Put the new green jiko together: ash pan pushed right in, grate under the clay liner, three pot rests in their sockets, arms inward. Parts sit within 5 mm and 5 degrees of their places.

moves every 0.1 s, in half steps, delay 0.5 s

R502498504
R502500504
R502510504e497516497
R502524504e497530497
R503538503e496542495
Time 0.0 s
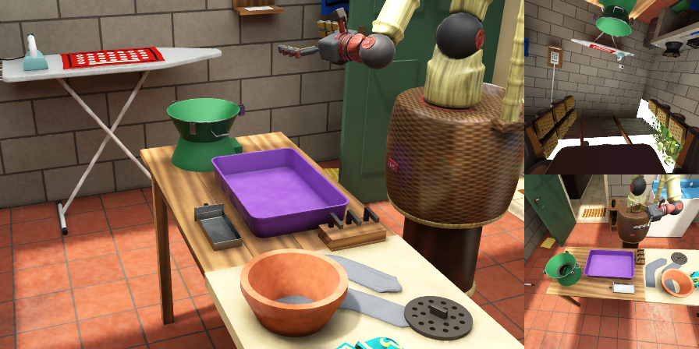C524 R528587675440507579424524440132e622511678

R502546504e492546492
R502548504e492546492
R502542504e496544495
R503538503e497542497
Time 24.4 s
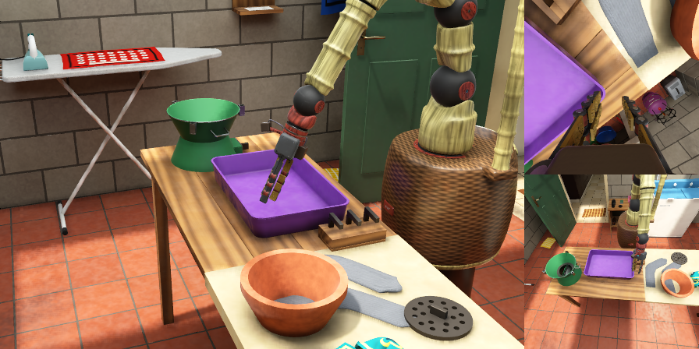C524 R513686640466593489469478408042e593537675

R601500446490504476500e521498482
R603500450490504476500e522500484
R603498452490504476500e520502485
R603498452492504475500
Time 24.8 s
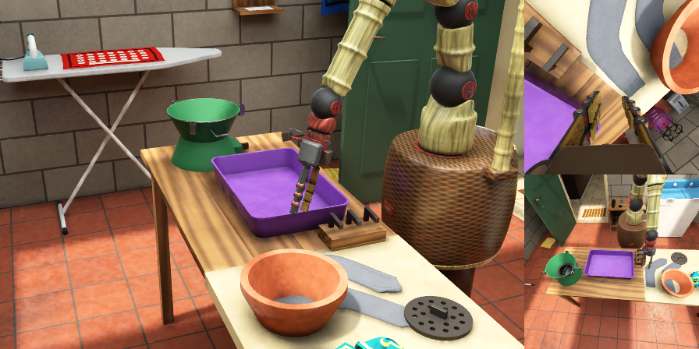C524 R533687626480597484462478410042e598534671

R604498453492504475500
R604500453492504475500
R601500452492504475500
R590500442492504477500
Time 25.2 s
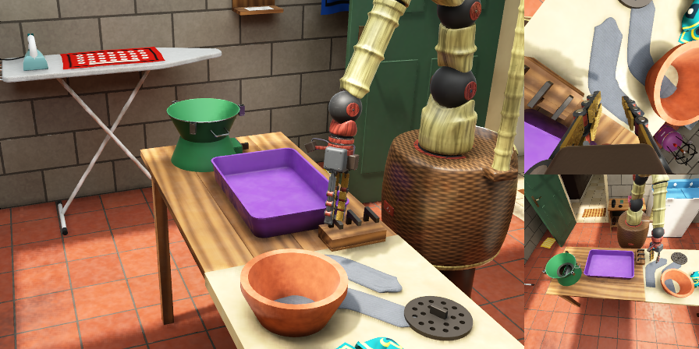C524 R555687614496598478455479413042e604534668

R579502431495506478500
R566504415498508479500
R555506405498510479500
R550510403498510481500
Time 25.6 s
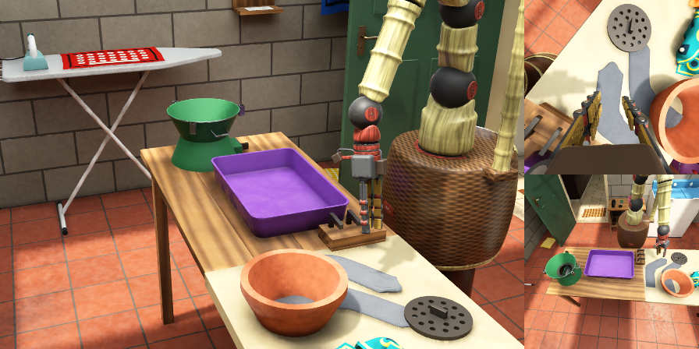C524 R577688603511596474449483416042e609534664

R550514407498510481500
R546520419499508483500
R539526438500506485500
R527528460500506489500
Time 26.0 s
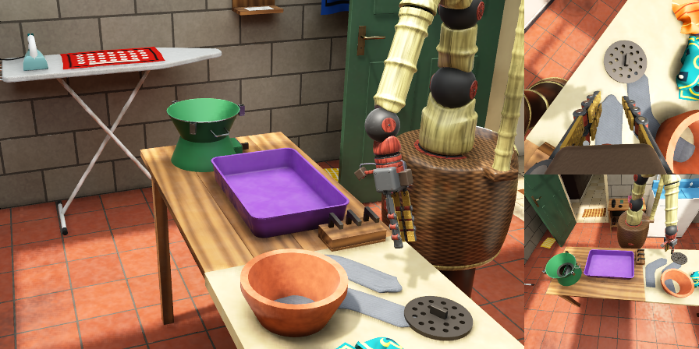C524 R592689586524593471442490419042e610538654

R515524478499504492500
R506514493
hold
hold
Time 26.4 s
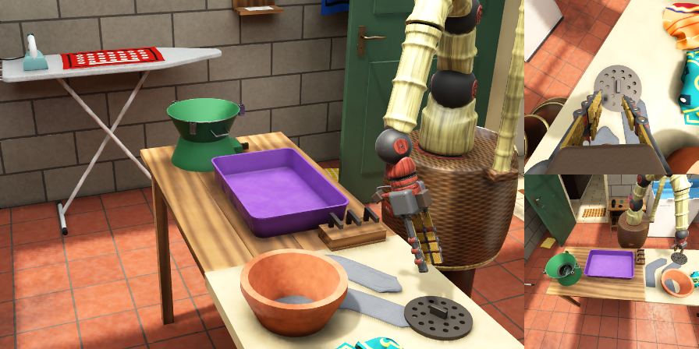C524 R602694568533590471437498422042e610546642

hold
hold
hold
R499498503
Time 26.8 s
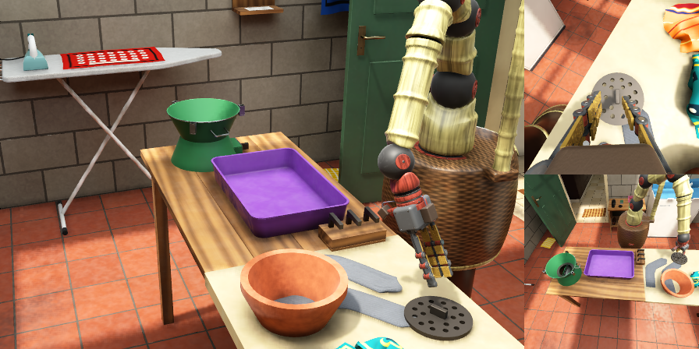C524 R605698565536588470436500423042e609550638

R498498505
hold
hold
hold
R496500491500504500500
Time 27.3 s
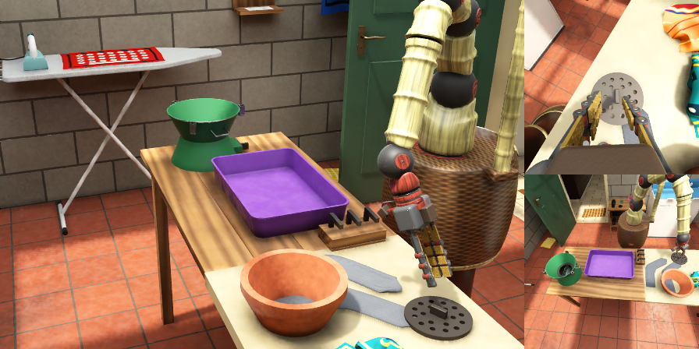C524 R604698565536588470436500423042e609550638

R494508481500506500500
R500532478
R510554483498502501500
R514558487498502501500
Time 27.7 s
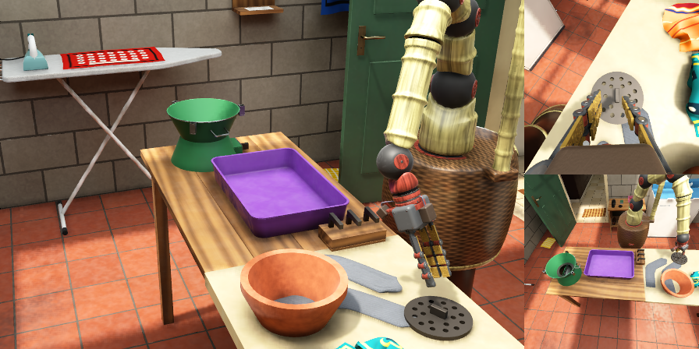C524 R604698565536588470436500424042e608550638

R516548491498502501460
R513534495
R511524495
R506512498
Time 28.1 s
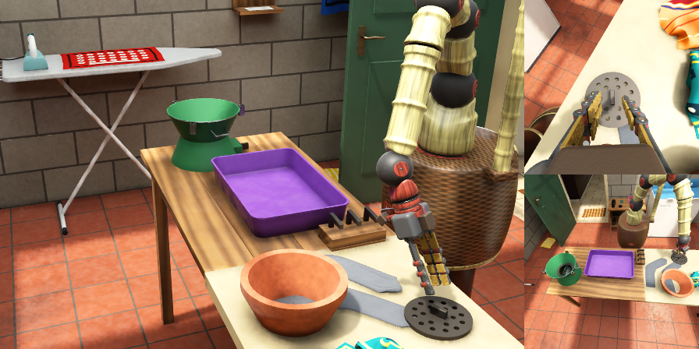C524 R604705561535588469434500425042e607556633

hold
hold
hold
hold
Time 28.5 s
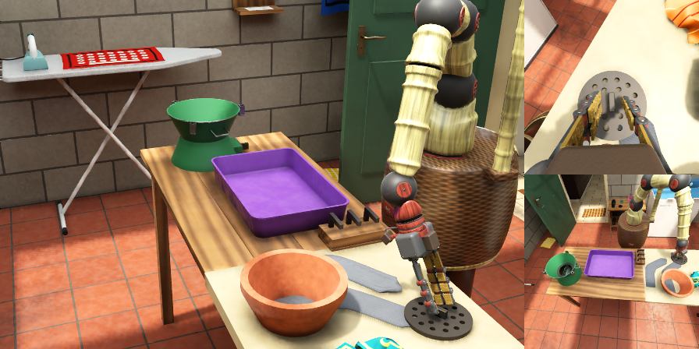C524 R606713558535588468433500426038e607562629

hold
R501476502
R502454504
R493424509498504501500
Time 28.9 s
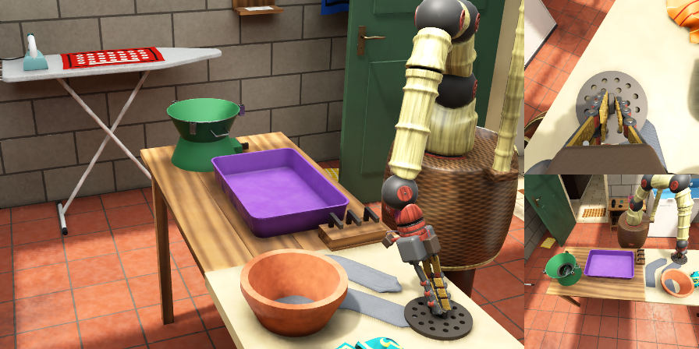C524 R607714558535588468433499426012e607563629

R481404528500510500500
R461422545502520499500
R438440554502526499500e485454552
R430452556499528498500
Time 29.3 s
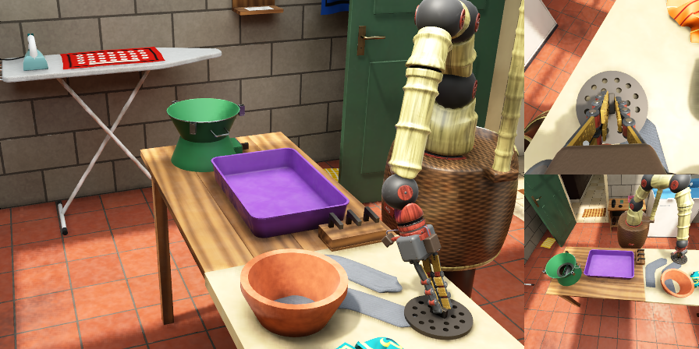C524 R607711558535588468433500426013e608560630

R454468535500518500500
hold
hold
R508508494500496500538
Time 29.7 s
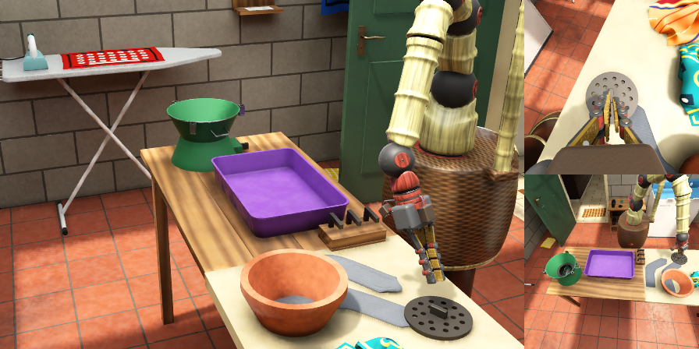C524 R599695566530588464424499435000e608547643

R515516489500492500500
R527532482500486500500
R536544472500482500500
R541552469500480500500
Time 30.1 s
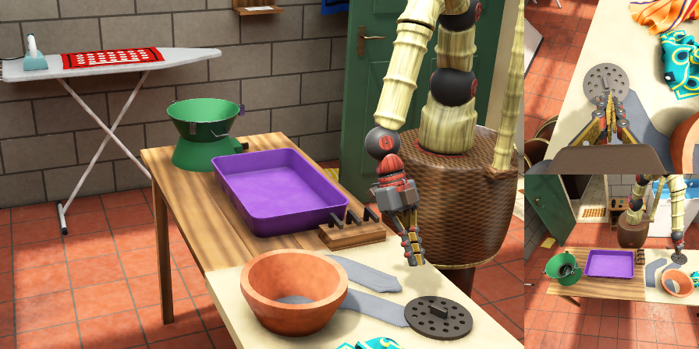C524 R593692570527588462419499442000e608544647

R539548468500480500500
R531536476500484500500
R521522487498490501513
R511508495498494501500
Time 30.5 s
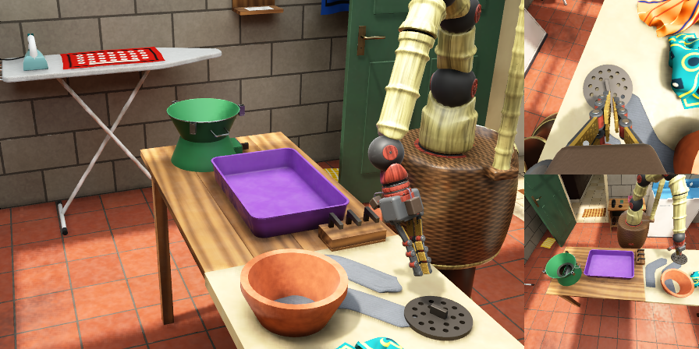C524 R598698566531588465425500434012e607550641

R504502500
R506510498
R508522494500500500460
R512530493500500500460
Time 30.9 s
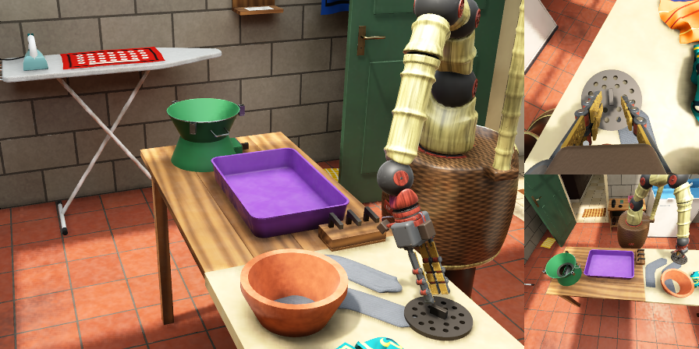C524 R604707560534589469433500426038e607557633

R512526493500502500460
R508514499
R503500501498500501462
hold
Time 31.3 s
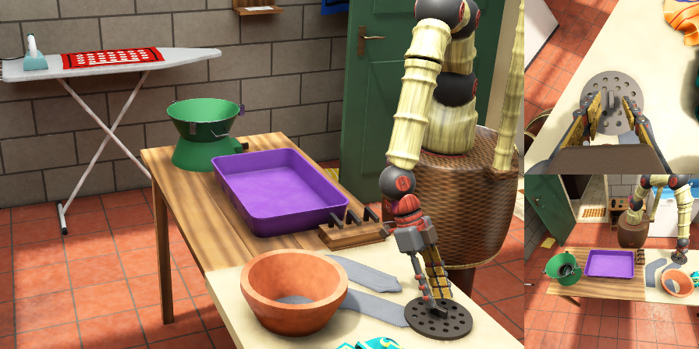C524 R605710559535589469434500425042e607560630

hold
hold
R501498502
R501496502
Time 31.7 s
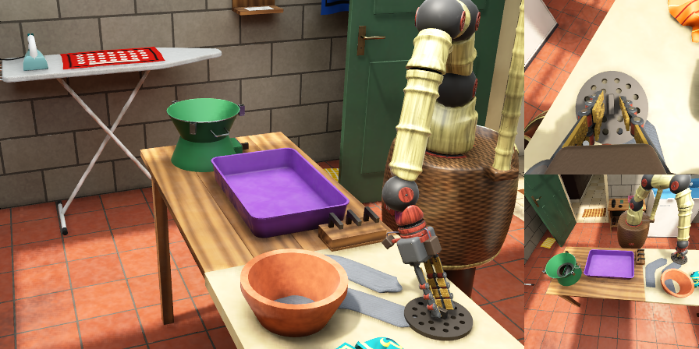C524 R607715558535589469433500425023e607563628

R501480502
R499462503
R497438503498502501500
R492426512497504499500
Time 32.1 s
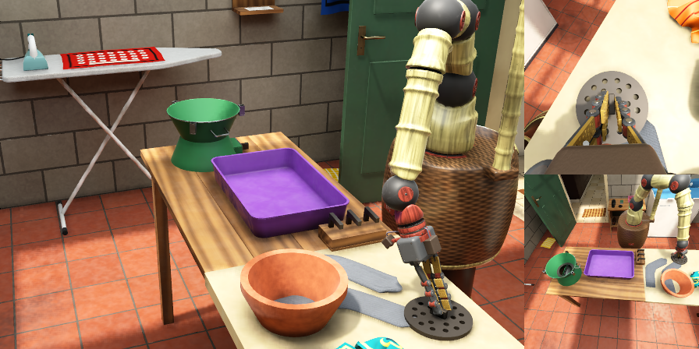C524 R607714558535588469433500426012e607563628

R476418530499512498500
R454422546499520498500
R435428556498526501500
R426436562500530500500
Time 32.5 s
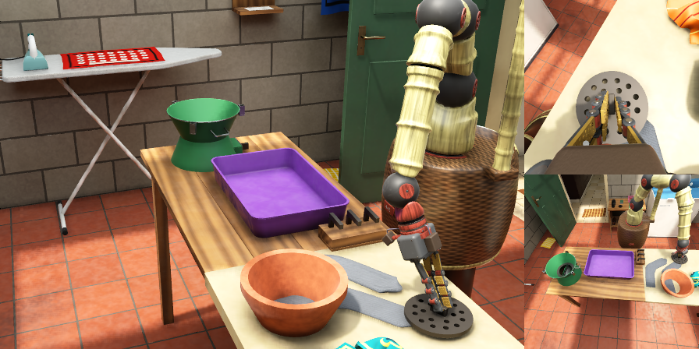C524 R606709558534589469433500426012e608559631

R420440562500532500500
R417442561500530500500
R415444560500530500500
R413446561500532500500
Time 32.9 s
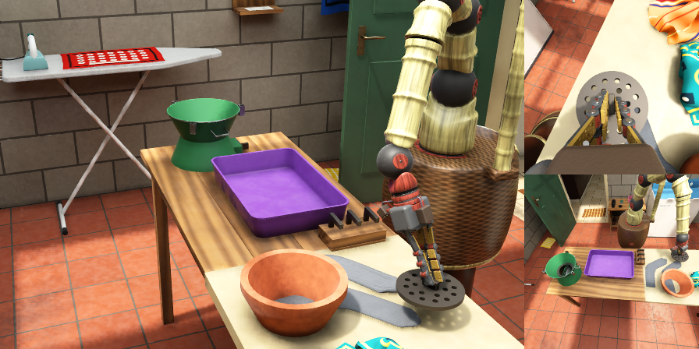C524 R598695566530588464424500435012e608547643

R412450564498532501500
R412452564498530501500
R410454564500530500500
R411456566501532502500
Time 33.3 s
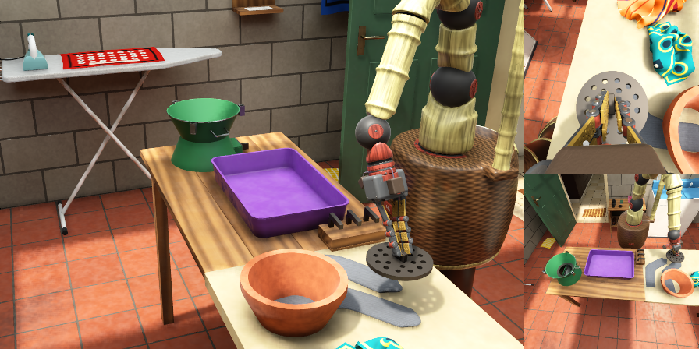C524 R581684579522588459411500454012e607539657

R412460568501532502500
R412460570498532501500
R411462573498532501500
R412466574501532502500
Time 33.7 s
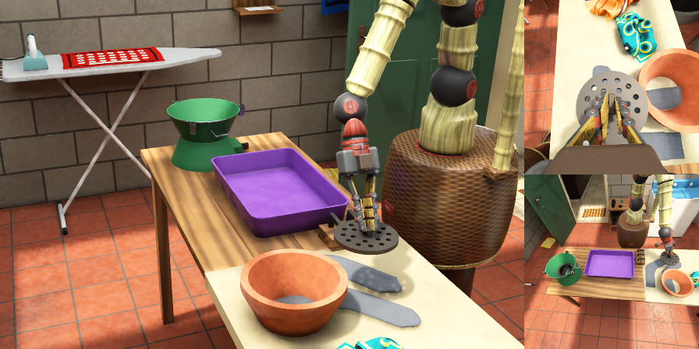C524 R562676592512588454403500475012e605534668

R412468574501534502500
R412468574500534500500
R411470573498532501500
R408472570499530503500
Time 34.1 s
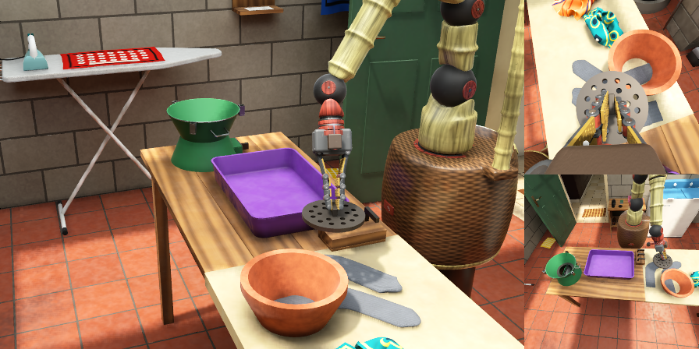C524 R544670606501588453400500498012e604531676

R405476567501530502500
R403476568501530502500
R403476568499530503500
R409478572499532503500
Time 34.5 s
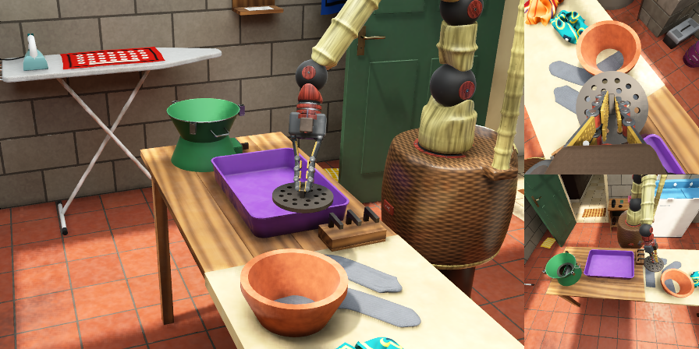C524 R525665621490588454402501522012e601530682

R414478578499534503500
R418478583501534502500
R423478589501534502500
R426480592499536503500
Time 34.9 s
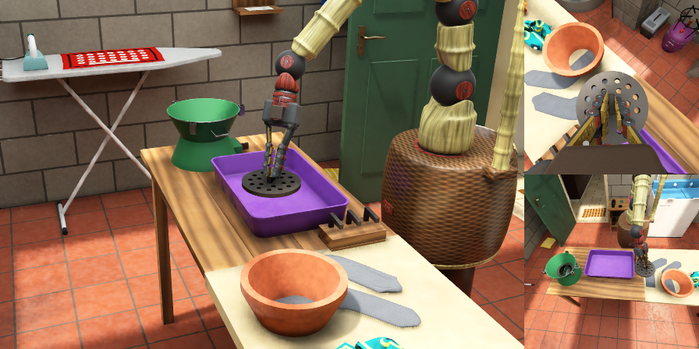C524 R505662635481588458409500542012e595531686

R436484599499538503500
R442484603501538502500
R450484606501538502500
R457484608499538503500
